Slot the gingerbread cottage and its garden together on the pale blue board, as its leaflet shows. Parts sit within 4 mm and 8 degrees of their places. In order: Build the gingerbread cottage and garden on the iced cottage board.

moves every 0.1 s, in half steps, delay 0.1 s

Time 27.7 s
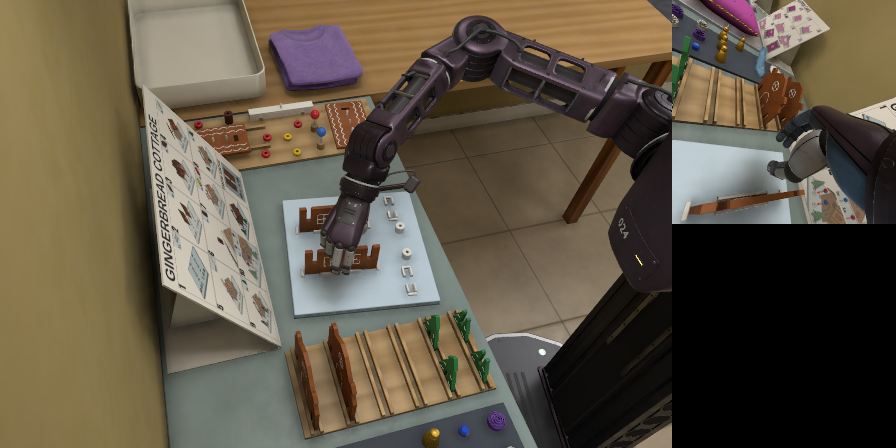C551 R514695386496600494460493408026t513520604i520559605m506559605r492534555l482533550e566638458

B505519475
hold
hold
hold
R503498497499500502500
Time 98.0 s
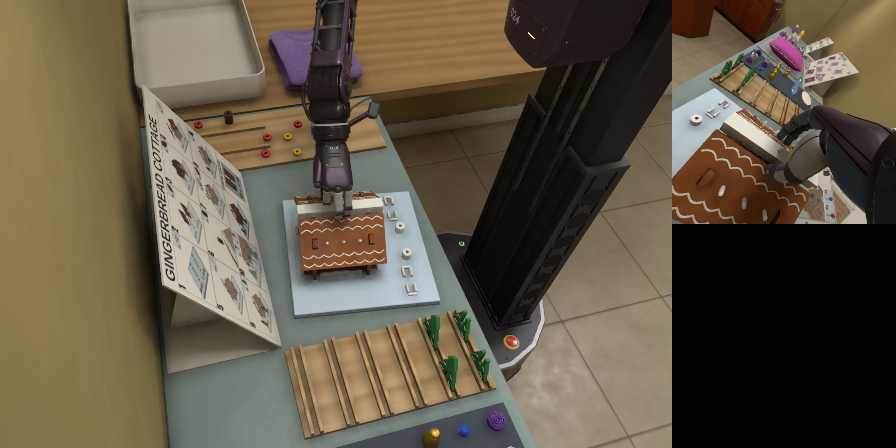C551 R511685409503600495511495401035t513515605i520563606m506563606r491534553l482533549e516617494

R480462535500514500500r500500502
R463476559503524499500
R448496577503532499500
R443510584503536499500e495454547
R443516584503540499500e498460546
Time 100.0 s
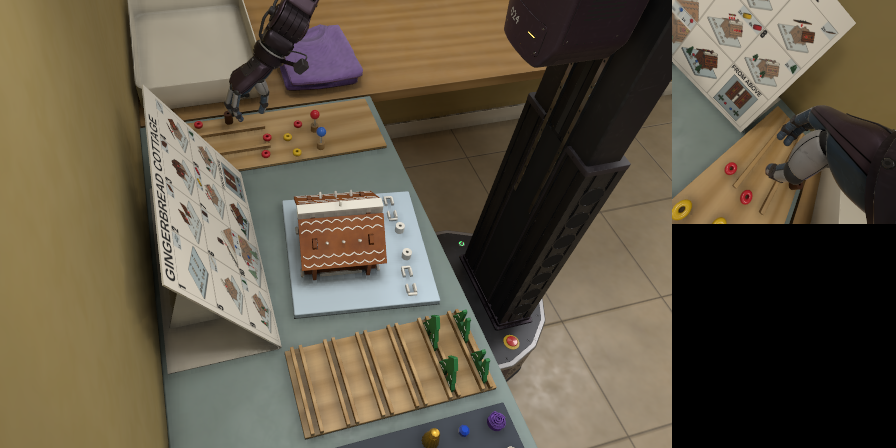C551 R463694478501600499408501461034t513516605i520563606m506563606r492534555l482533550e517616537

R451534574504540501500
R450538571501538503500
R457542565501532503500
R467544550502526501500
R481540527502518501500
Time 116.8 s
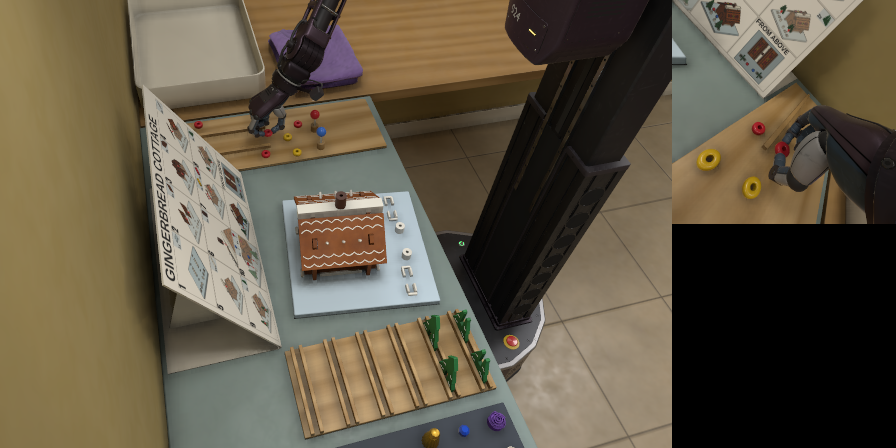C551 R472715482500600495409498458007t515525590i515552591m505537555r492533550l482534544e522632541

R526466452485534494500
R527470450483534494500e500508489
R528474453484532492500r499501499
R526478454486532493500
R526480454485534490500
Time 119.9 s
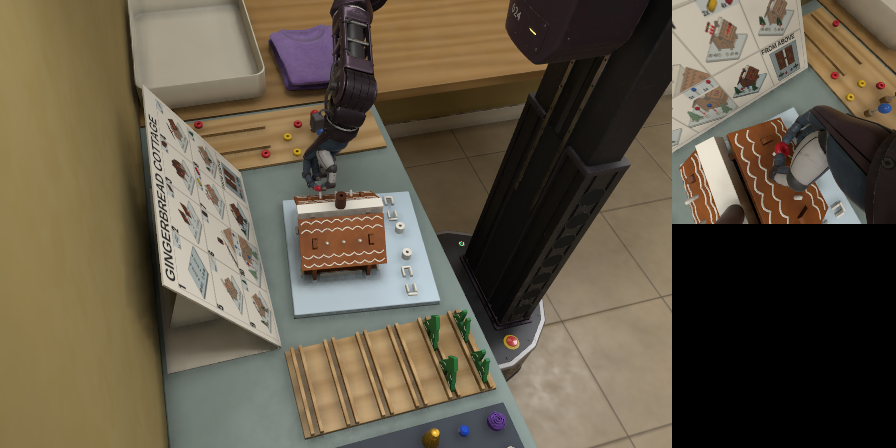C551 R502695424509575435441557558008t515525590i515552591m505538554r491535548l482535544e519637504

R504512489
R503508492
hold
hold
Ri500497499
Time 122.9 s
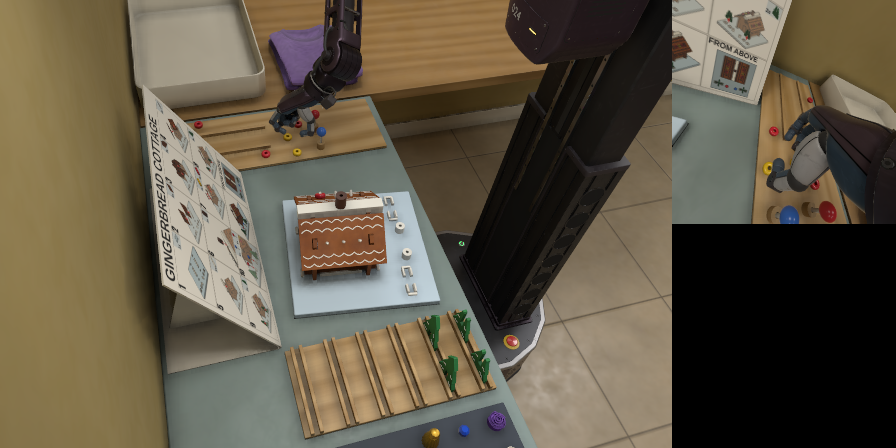C551 R486707476502599488401504515017t514519590i514560592m505537562r492534555l482533550e519626536

R484534556518478504500
R491534537512484502500
R496530518508490501500
R500518504504496501500
hold
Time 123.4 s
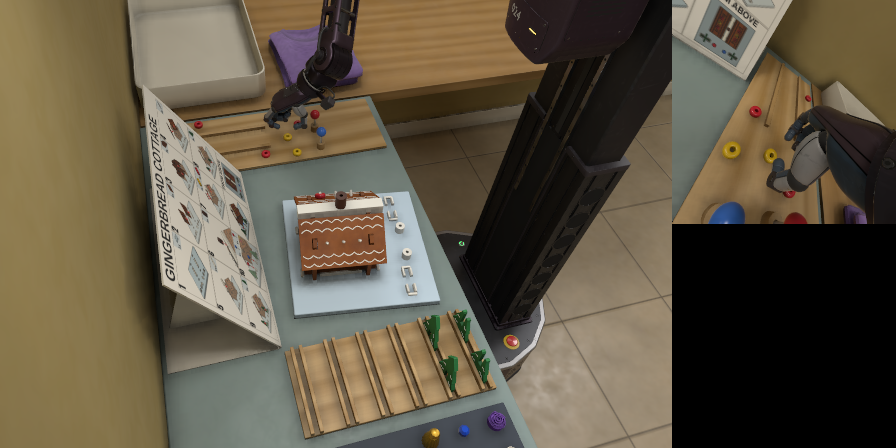C551 R482715487501600500400501500017t514519590i514560592m505537562r492534555l482533550e520628538

hold
hold
R501514498e499506491
R501528496e499514485
R501528496
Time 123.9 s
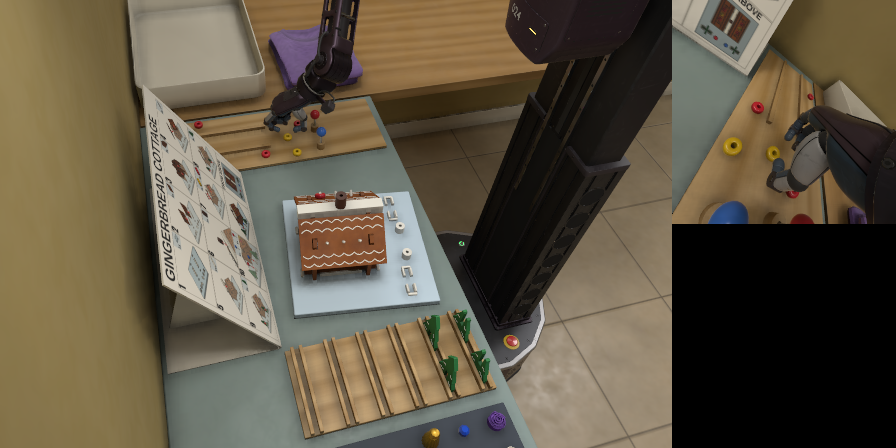C551 R482718487500600500400500499017t514519590i514560592m505537562r492534555l482533550e520629537

R503518499
R503508499499500502500
hold
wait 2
Rt501505500i501495500
hold
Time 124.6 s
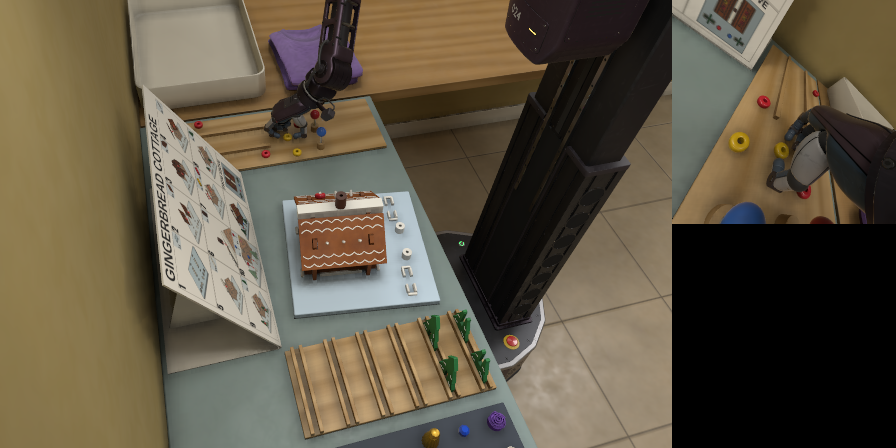C551 R482721487500600500400500499017t514519590i514560592m505537562r492534555l482533550e520632535

Ri500495500
Rt500502500i500495500
R501500498i500495500
Rt500499500i500499500
R503502499t500500499i500498498m500500499
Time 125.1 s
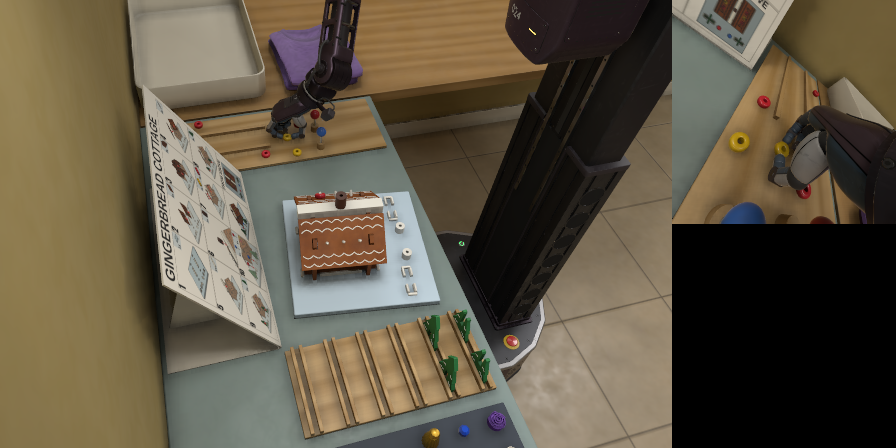C551 R482722487500600500400500499009t514523591i515553592m505537562r492534555l482533550e520632535

Rt500503499i500497498m500500497r500500498l500500498
R503502499t500503499
Rt500504499i500496499m500500497r500500497l501500498
Ri501496499m500500497l501500498
R503502499r500500498
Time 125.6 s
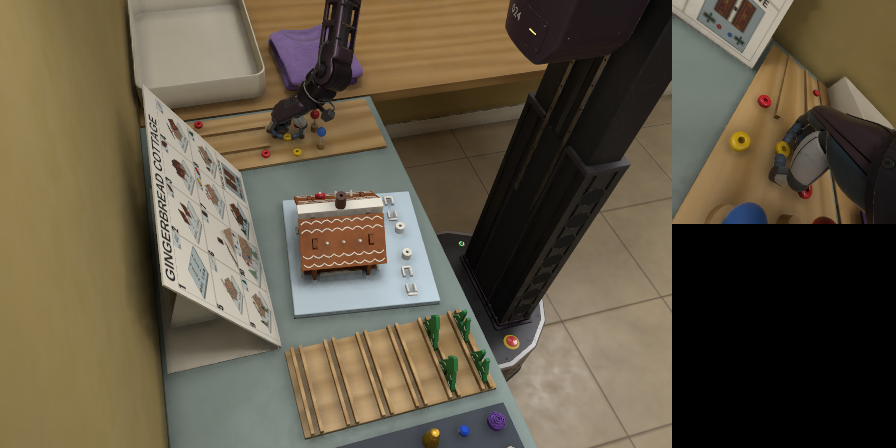C551 R482722487500600500400500499008t514524590i515552591m506537559r492534553l483533548e521633535

Rm500500497r500500498l500500498
Rr500500498
hold
hold
R501500498m500501499r500501499l500501499
hold
R501502498
hold
Rt501503499i500496499r500501499l500501499
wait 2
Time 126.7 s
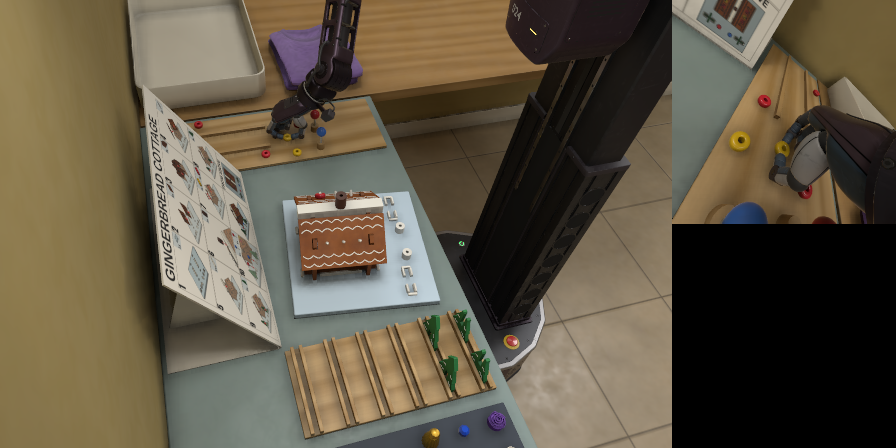C551 R482722487500600500400500499008t515525590i515552591m506538554r492535549l482534544e521633535

R503488497500498500500
R505474493498496499500
R510460480492490499500
R515452465487482500500
R523450449482476497500e497472514
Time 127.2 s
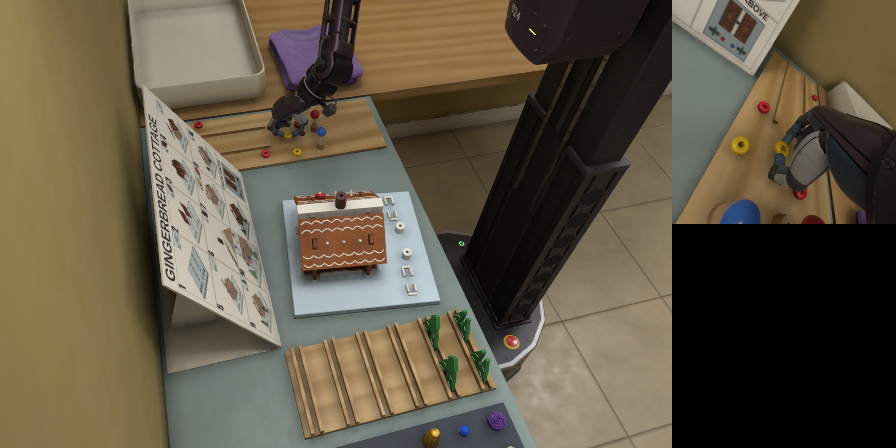C551 R483718485500600497400500496008t515525590i515552592m506538554r492535548l482535544e520630538

R527456440479472499500e497480508
R530462436478470501500e499486508
R529468438478472502500
R527470438476472502500
R529474438475470504500
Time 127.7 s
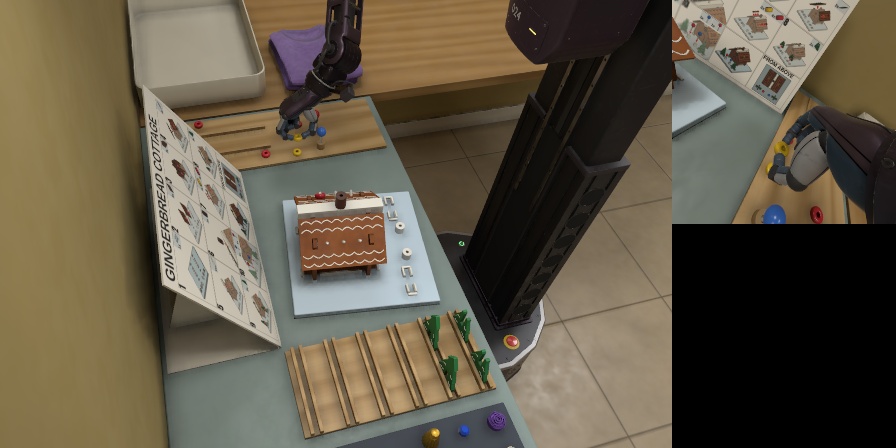C551 R490707470503598480404497472008t515525590i515552592m506538554r492535548l482535544e520626540

R529476438475470505500
R529478440475472505500
R527478440476474506500
R527480438476474508500e505526491
R529480434475474510500
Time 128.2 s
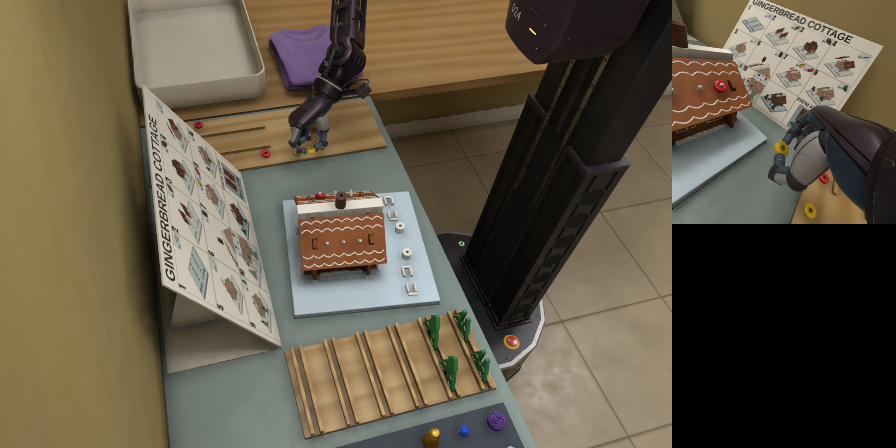C551 R497700453506592461415485450008t515525590i515552592m506538554r492535548l482535544e522630540

R531480433475474510500
R531482433475476510500
R532484431476476513500
R528486436479480511500
R526488441484486509500
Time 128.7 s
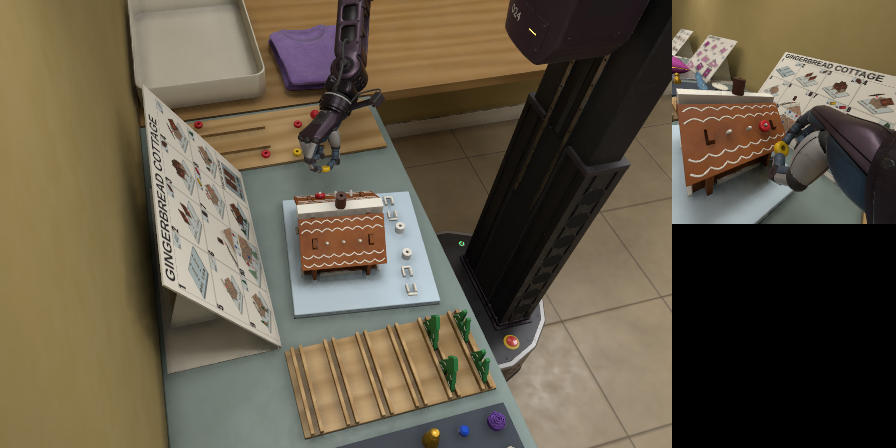C551 R504695435510582443430465438008t515525590i515552592m506538554r492535548l482535544e524641535

R519494456489490507500
R513502471492494504500
R508502484
hold
hold
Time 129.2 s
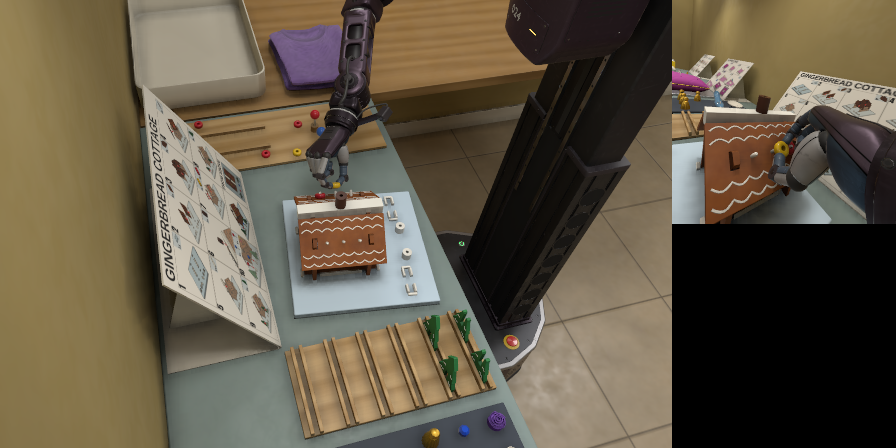C551 R508694425511577437437456436008t515525590i515552592m506538554r492535548l482535544e527649530

hold
hold
hold
R501500496
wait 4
R503502499498498499500
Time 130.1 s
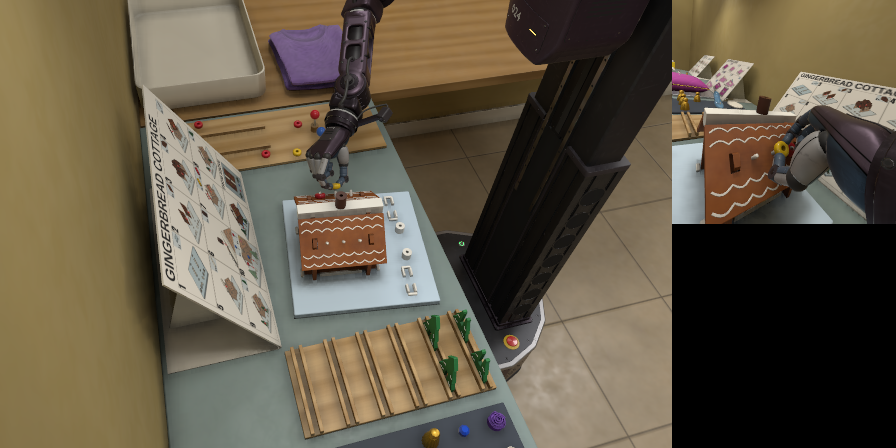C551 R508694425511577437437456436008t515525590i515552592m506538554r492535548l482535544e527649530

R501502496496498499500
R502504494496498499500
R503508492
R503512491
R504512489
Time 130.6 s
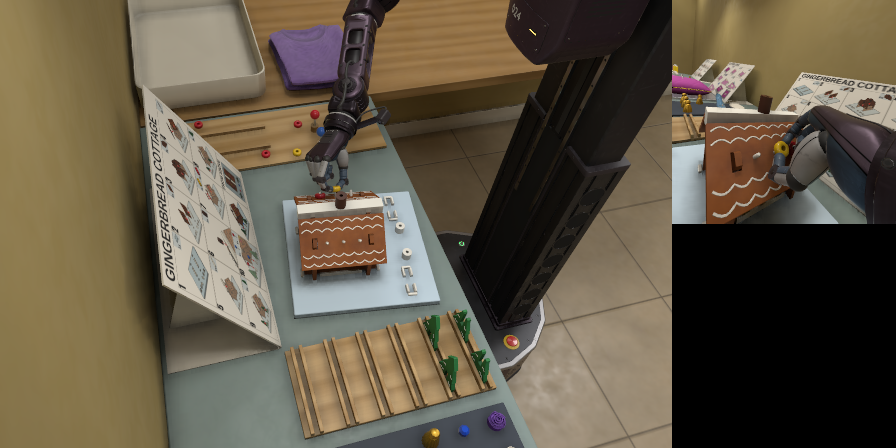C551 R508695424513575435438455436008t515525590i515552592m506538554r492535548l482535544e529651529

R504510489
R503506492
hold
Rt499503498
hold
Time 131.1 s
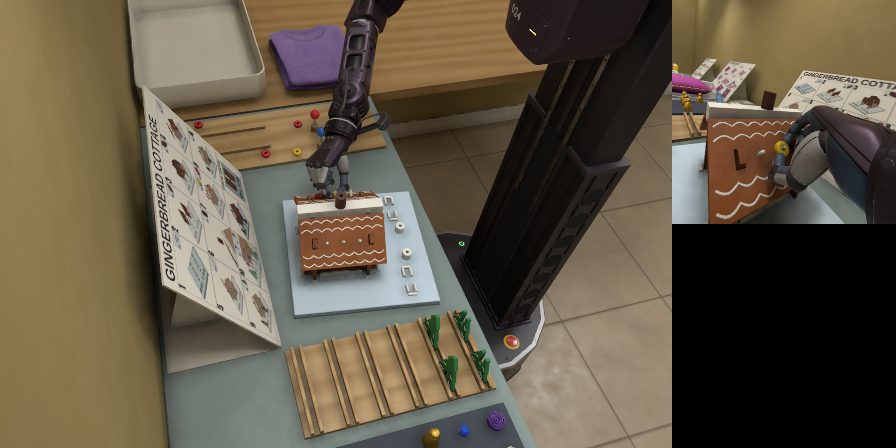C551 R509697422513575435438455436008t515525590i515552592m506538554r492535548l482535544e530653527

hold
Rt500501499i501498499
Rt501500500i500499500
Rt500497500i500502500
Rt499495501i499504500
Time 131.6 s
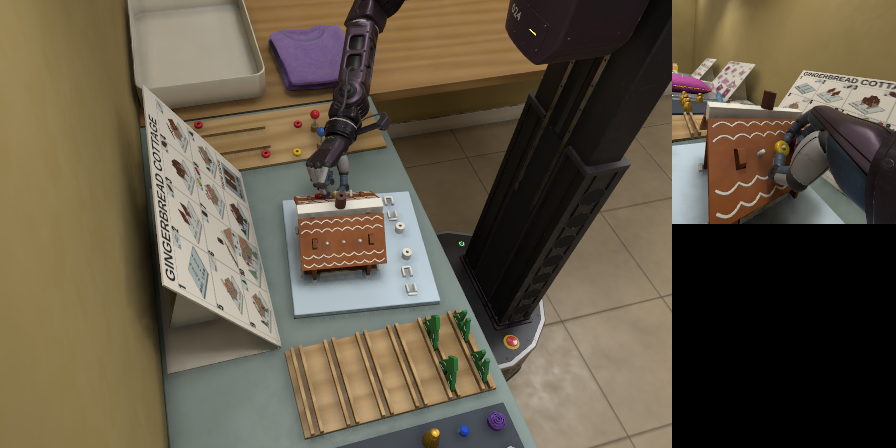C551 R509697422512575435438455436008t516524590i515553592m506538554r492535548l482535544e530653527

Rt499493500i499508499m500499502r500500502l500500501
Rt499496500m500499504r500499504l500498502
Rt499499500m500500505l501498503
Ri500501500m500500505r500500503l501498503
R499494508i500499500r500500502
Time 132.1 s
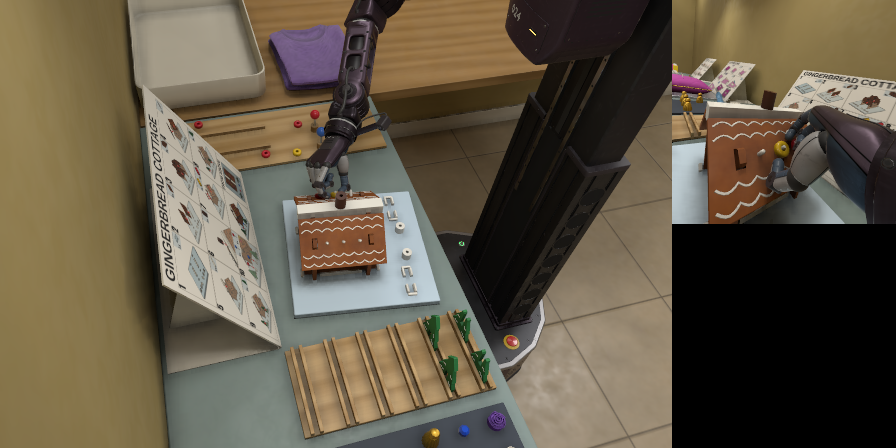C551 R509697422513575435438455436018t514518590i514561591m506537559r492534552l482533546e530653527

R495486524504502500500m500500502
R488486549509504499500r500500502l500500501
R480496576518506498500m500500501l500500501
R475504595525510496500l500500501e473420556
R472508605531514497500l500500501
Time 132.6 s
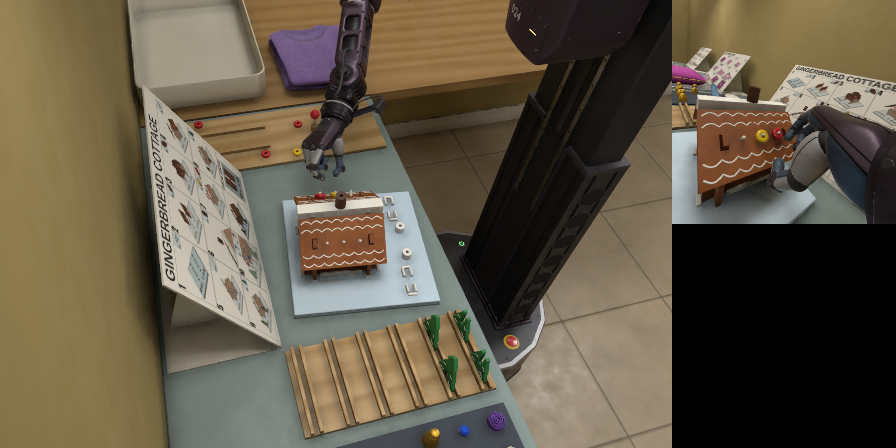C551 R505696435511581442435461434017t514519590i514560591m505537562r492534555l482532548e527646535

R470510604533516497500
R470512604536516496500
R472512605537516497500l500501501
R473514603537518499500e490426520
R471516602536518501500r500499500
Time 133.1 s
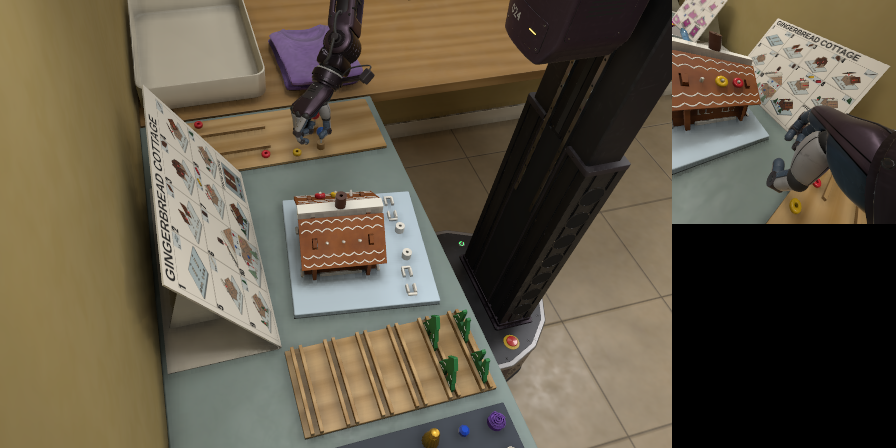C551 R497699464507594466425483437017t514519590i514560591m505537562r492534555l482533550e522625546

R470518604535518502500e504458523
R471522602533516504500e514484531
R473526603531516503500e521502535
R476536587526514503500e521520529
R485550558518510503500e513532511
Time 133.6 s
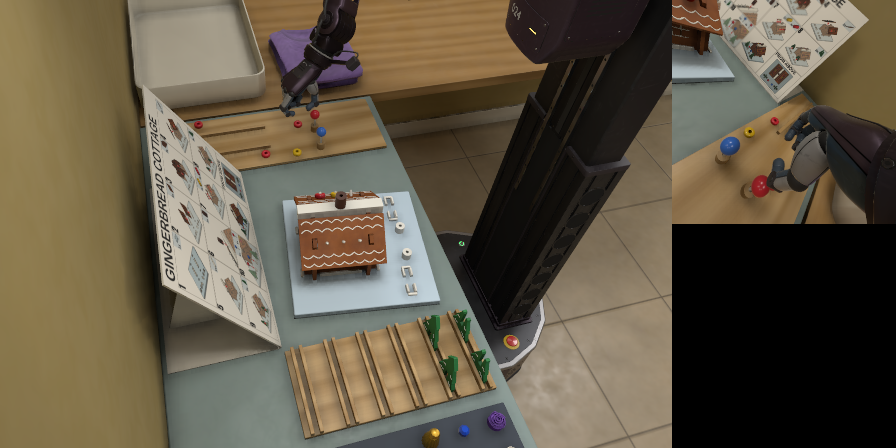C551 R489705492502600493416498447017t514519590i514560591m505537562r492533555l482533550e525617553

R493554531512504502500e507538498
R498544510e503532492
R502530501
hold
R501502498
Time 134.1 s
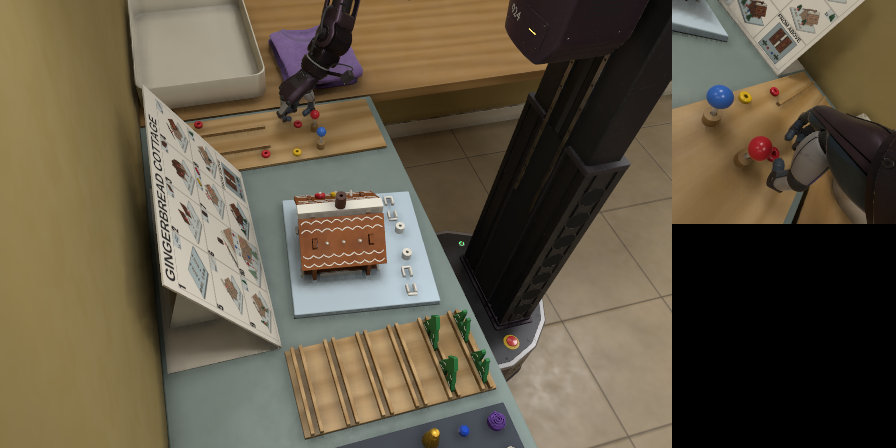C551 R487717498500600500414501449017t514519590i514560591m505537562r492533555l482533550e527625554

hold
hold
R503512497500502500500
R503524497
R503524497
R501514498
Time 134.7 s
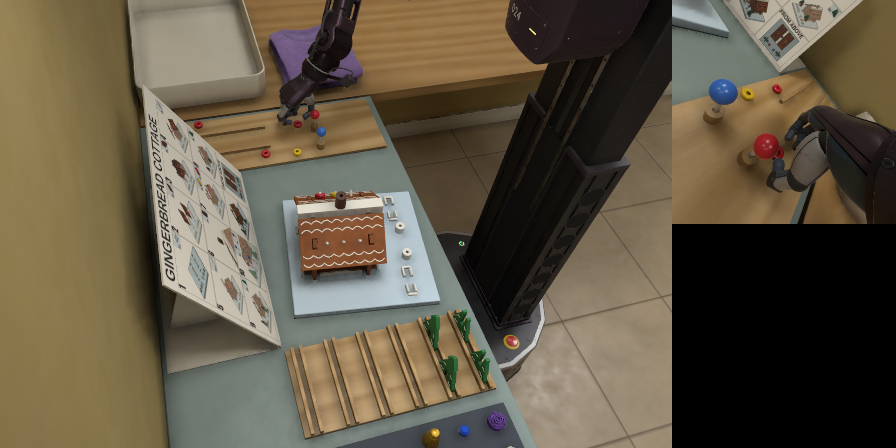C551 R488719498500600500414501450017t514519590i514560591m505537562r492533555l482533550e527627553

R500506500499500502500
hold
hold
R503498499
hold
Rt501505500i501496500
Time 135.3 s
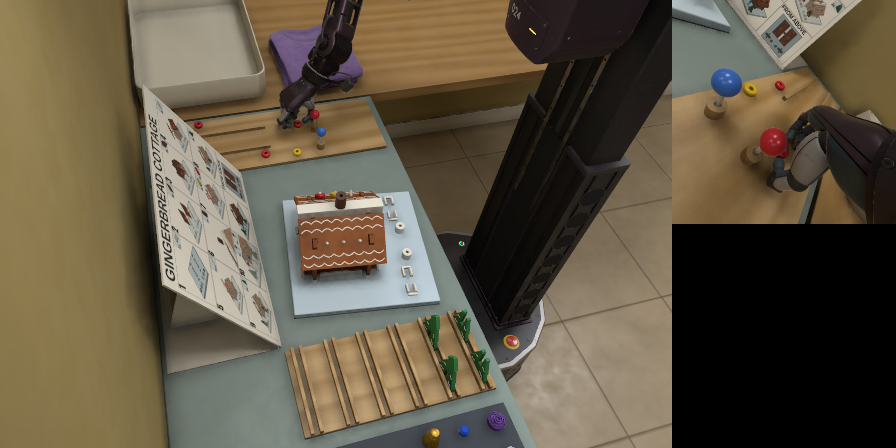C551 R488721498500600500414500449017t514519590i514560591m505537562r492533555l482533550e527629552

R501500498
Ri500496500
Rt500502500i500496501
Ri500496501
Rt500502500i501495500
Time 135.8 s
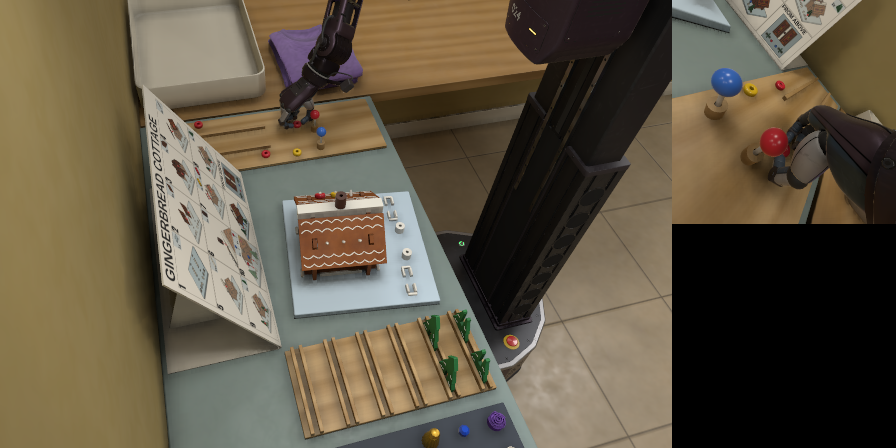C551 R488722498500600500414500450009t514524591i515554592m506537562r492533555l482533550e527629552

R503500499t500499500i500499499
R503502499t500502499i500497498m500500499r500500499l500500499
Rt500503498m500500497r500500497l500500498
R501502498t501504498i501496498l501500498
R501502498t501504499i501496499m500500497r500500497l501500498
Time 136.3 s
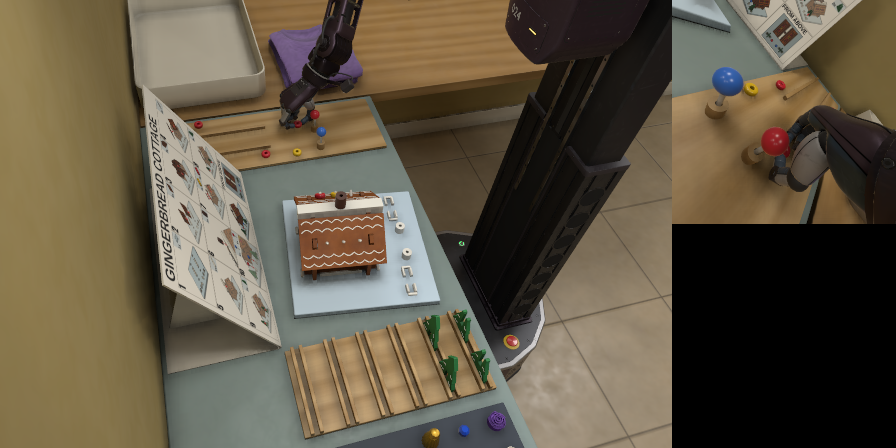C551 R488722498500600500414500450008t514524590i515552591m506537560r492533553l482533549e527630552

R503502499m500500497l501500498
R503502499r500500498l500500498
Rm500500497r500500498l500500498
hold
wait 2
Rm500501499r499501499l500501499
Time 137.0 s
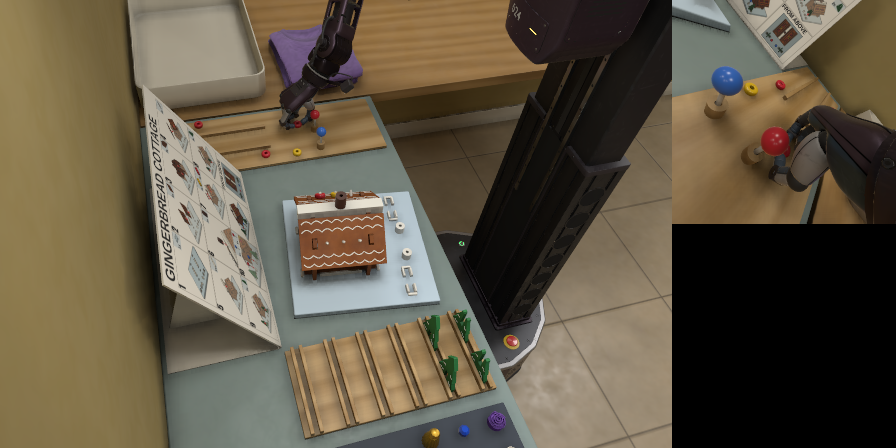C551 R487722498500600500414500450008t515525590i515552591m506538555r492534549l482534545e527630552

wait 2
R503490499
R503474499
R501450498
R503434497498500499500
R508420484492496497500
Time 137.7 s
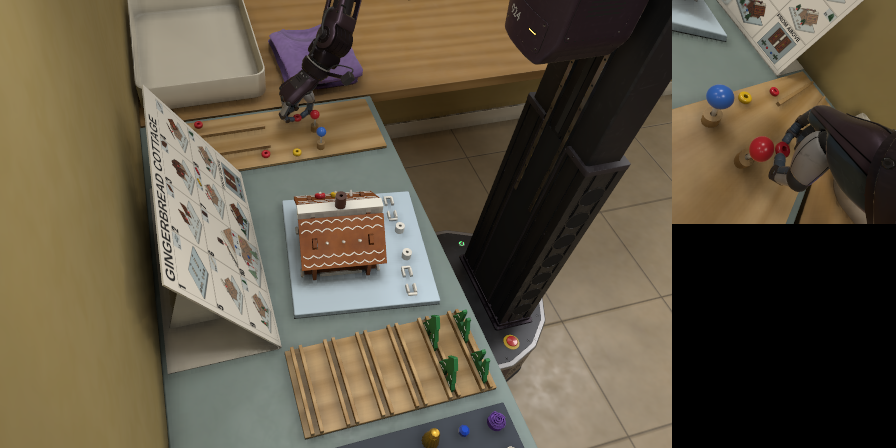C551 R488715498500600500414499450008t515525590i515552592m506538554r491534549l482534544e527626554

R514414467486492497500e501444520
R523424444482488497500e500462511
R530440424477486498500e496482499
R536456413473486498500
R538466408473484498500
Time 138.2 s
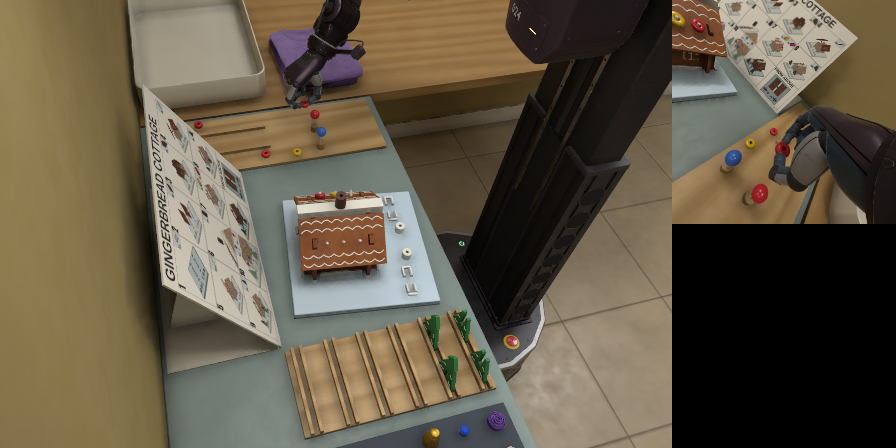C551 R493696484502599484418493443008t515525590i515552592m506538554r491534549l482534544e527616557

R539476406472484500500
R539482406470484500500
R539488406470484502500
R540492404470486502500e499560468
R541496402469486503500
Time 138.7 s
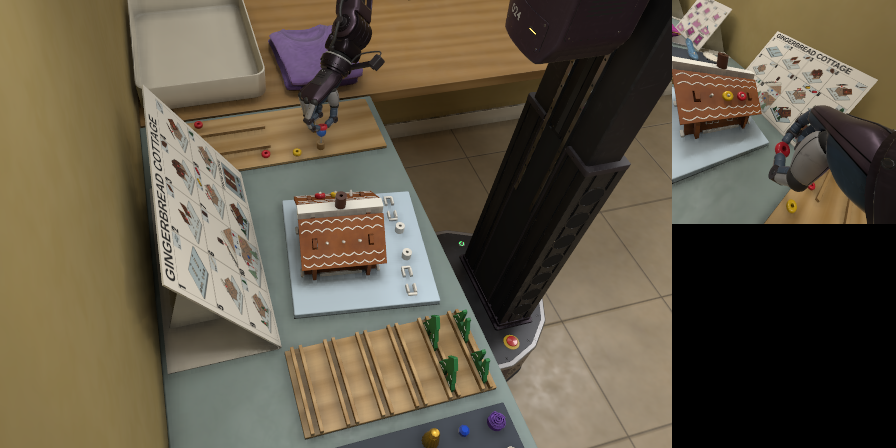C551 R503691459506592461427477435008t515525590i515552592m506538554r491534549l482534544e526625552

R541498402471486504500
R539502406473488503500
R535506411477490504500
R531510422482492504500
R525512437486496503500
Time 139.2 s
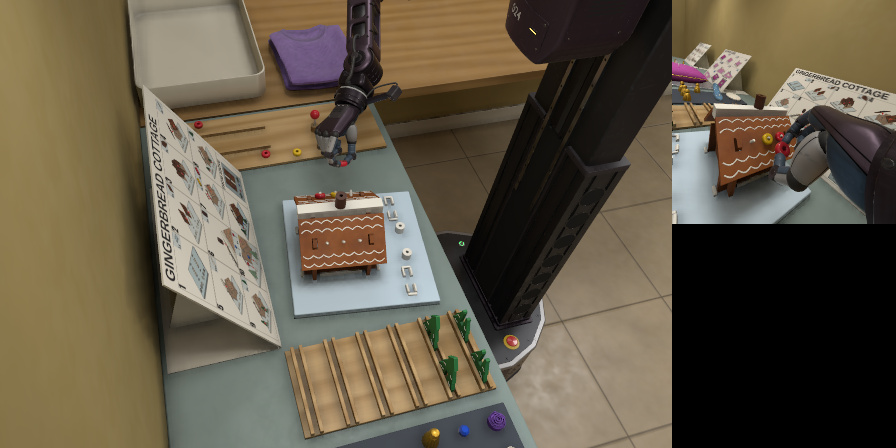C551 R513691433509580440436459435008t515525590i515552592m506538554r491534549l482534544e529647538

R517514455489498502500
R510516472
R505510487
Re498500495
hold
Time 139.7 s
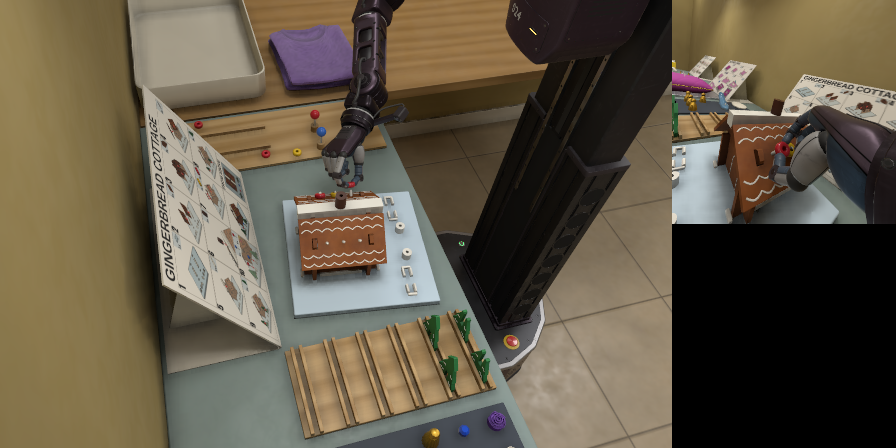C551 R515694426509577436437455437008t515525590i515552592m506538554r491534549l482534544e532654533

hold
hold
R503500497498498499500
R506502496498496499500
R505506491
R505512487500498500500
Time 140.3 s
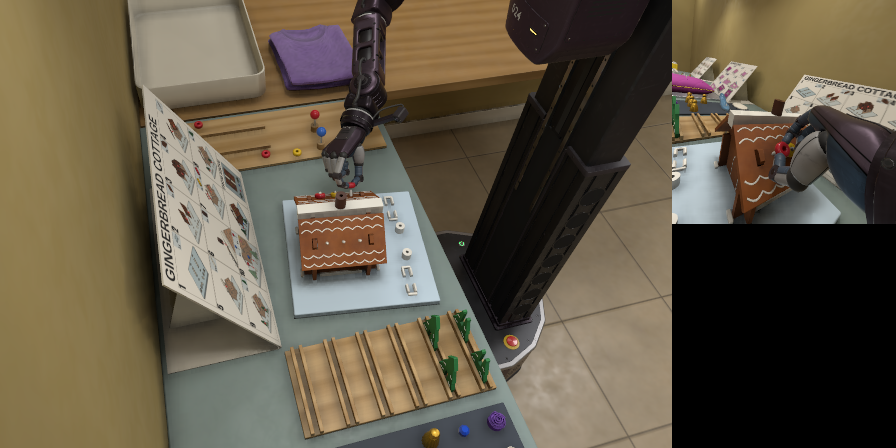C551 R516694425511576436438455436008t515525590i515552592m506538554r491534549l482534544e532654532

R505514487
R504512489
R503506492
hold
hold
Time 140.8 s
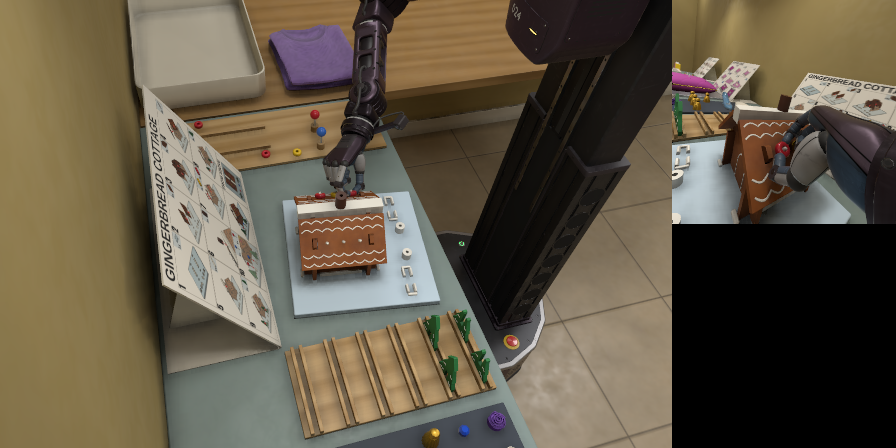C551 R516697423511576436438455436008t515525590i515552592m506538554r491534549l482534544e533656530

Rt501503499i500497499r500501500
Rt500501500i500499500
Rt500499500i500501500r500499500
Rt499496501i500503500r500499500
Rt499494501i500505500
